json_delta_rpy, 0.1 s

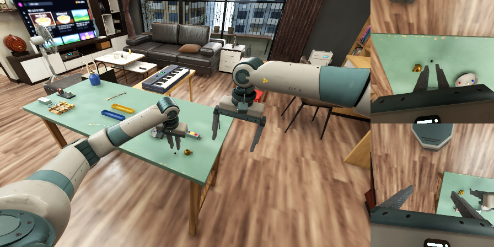R 616 82 1016, 0 0 -100, 0 100 0, 128. L 645 345 850, 21 3 -98, -18 98 0, 23. Camera 134 40 1447, 71 35 -61, 44 -90 0

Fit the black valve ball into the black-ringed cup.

{"left": {"position": {"x": -0.1, "y": 0.2, "z": -3.4}}}
